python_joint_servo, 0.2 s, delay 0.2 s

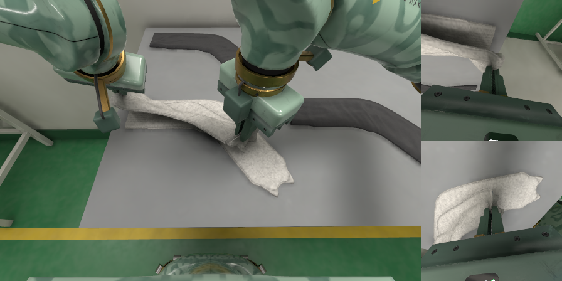R joints 108 23 -71 124 -133 134 104, 430 -60 201, -1 1 -100, -80 -60 0, 4. L joints 140 37 -107 132 117 -116 129, 526 187 217, 46 29 -84, -6 95 29, 3. Torso joints 98. Base. Head 0 60. Camera 257 0 471, 50 0 -87, 0 -100 0
right.servo_j([1.892, 0.405, -1.237, 2.159, -2.314, 2.338, 1.823])
right.gripper.move(0.004)
left.servo_j([2.447, 0.651, -1.862, 2.298, 2.048, -2.021, 2.259])
left.gripper.move(0.003)
torso.move(0.098)
base.move(0.000, 0.000, 0.000)
head.move(-0.001, 1.048)

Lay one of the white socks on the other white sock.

right.servo_j([1.837, 0.457, -1.236, 2.271, -2.330, 2.330, 1.877])
right.gripper.move(0.003)
left.servo_j([2.324, 0.682, -1.787, 2.342, 1.928, -1.928, 2.269])
left.gripper.move(0.005)
head.move(-0.001, 1.046)
